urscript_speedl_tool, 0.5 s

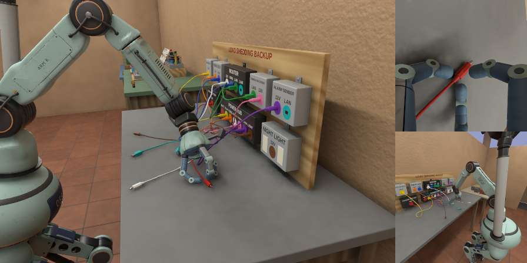R 11 412 685, 30 74 -60, -61 -33 -72, 26, tips 0 -21 132, 18 10 132, -19 11 133. Base. Camera 424, -1 35 93, 100 4 0

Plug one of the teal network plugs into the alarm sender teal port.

speedl(in_tool([-0.004, -0.001, 0.004, 0.00, 0.00, 0.00]), a=5)
rq_move(228)
set_thumb([0.000, 0.015, 0.000])
set_index([-0.011, -0.006, 0.000])
set_middle([0.013, -0.007, 0.000])
set_base([0.000, 0.000, 0.000])
